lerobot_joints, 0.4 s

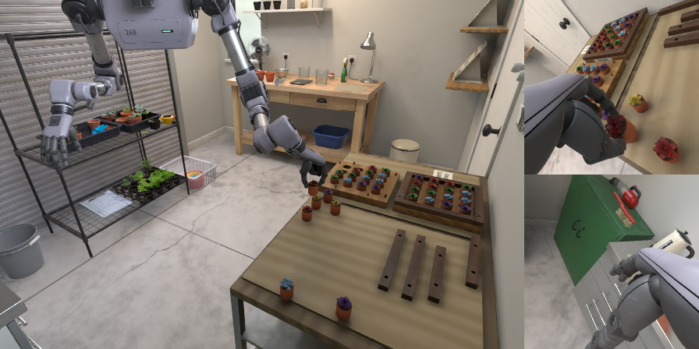R joints -41 9 139 2 -61 7, 259 -290 214, 0 0 -100, 100 0 0, 96, tips 15 -12 123, 26 105 124, 5 106 125, -16 106 122, -40 102 103. L joints 0 20 82 -15 -91 105, 359 524 119, 0 0 -100, 26 -97 0, 16, tips 15 -24 124, 22 -67 125, 5 -44 64, -12 -42 57, -28 -39 52. Torso joints 789. Base. Camera 1235 317 622, -88 4 -46, 5 100 -2
{"right_j1.pos": -40.8, "right_j2.pos": 8.6, "right_j3.pos": 138.8, "right_j4.pos": 1.9, "right_j5.pos": -61.0, "right_j6.pos": 7.3, "right_grip.pos": 100, "right_thumb_x.pos": 15.0, "right_thumb_y.pos": -12.1, "right_thumb_z.pos": 123.1, "right_index_x.pos": 25.9, "right_index_y.pos": 105.4, "right_index_z.pos": 124.4, "right_middle_x.pos": 5.0, "right_middle_y.pos": 106.3, "right_middle_z.pos": 125.3, "right_ring_x.pos": -16.1, "right_ring_y.pos": 106.2, "right_ring_z.pos": 121.7, "right_little_x.pos": -39.7, "right_little_y.pos": 102.0, "right_little_z.pos": 103.2, "left_j1.pos": -0.5, "left_j2.pos": 20.4, "left_j3.pos": 82.1, "left_j4.pos": -15.4, "left_j5.pos": -91.0, "left_j6.pos": 104.7, "left_grip.pos": 17, "left_thumb_x.pos": 14.5, "left_thumb_y.pos": -24.1, "left_thumb_z.pos": 124.0, "left_index_x.pos": 22.2, "left_index_y.pos": -66.8, "left_index_z.pos": 125.3, "left_middle_x.pos": 5.0, "left_middle_y.pos": -43.9, "left_middle_z.pos": 63.6, "left_ring_x.pos": -11.7, "left_ring_y.pos": -41.8, "left_ring_z.pos": 56.5, "left_little_x.pos": -27.5, "left_little_y.pos": -39.3, "left_little_z.pos": 51.6, "t1.pos": 788.9, "forward.pos": 0.0, "left.pos": 0.0, "turn_left.pos": 0.0}

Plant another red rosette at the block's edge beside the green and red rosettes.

{"right_j1.pos": -40.8, "right_j2.pos": 8.4, "right_j3.pos": 138.7, "right_j4.pos": 1.8, "right_j5.pos": -61.0, "right_j6.pos": 7.2, "right_grip.pos": 100, "right_thumb_x.pos": 15.0, "right_thumb_y.pos": -12.0, "right_thumb_z.pos": 123.1, "right_index_x.pos": 25.9, "right_index_y.pos": 105.4, "right_index_z.pos": 124.4, "right_middle_x.pos": 5.0, "right_middle_y.pos": 106.3, "right_middle_z.pos": 125.3, "right_ring_x.pos": -16.1, "right_ring_y.pos": 106.2, "right_ring_z.pos": 121.8, "right_little_x.pos": -39.7, "right_little_y.pos": 102.0, "right_little_z.pos": 103.2, "left_j1.pos": -15.3, "left_j2.pos": 33.0, "left_j3.pos": 89.4, "left_j4.pos": -2.6, "left_j5.pos": -86.0, "left_j6.pos": 111.2, "left_grip.pos": 1, "left_thumb_x.pos": 16.7, "left_thumb_y.pos": -35.2, "left_thumb_z.pos": 121.9, "left_index_x.pos": 21.3, "left_index_y.pos": -56.7, "left_index_z.pos": 122.4, "left_middle_x.pos": 5.0, "left_middle_y.pos": -43.9, "left_middle_z.pos": 63.4, "left_ring_x.pos": -11.6, "left_ring_y.pos": -42.2, "left_ring_z.pos": 55.8, "left_little_x.pos": -27.3, "left_little_y.pos": -39.3, "left_little_z.pos": 51.6, "t1.pos": 788.9, "forward.pos": 0.0, "left.pos": 0.0, "turn_left.pos": 0.0}
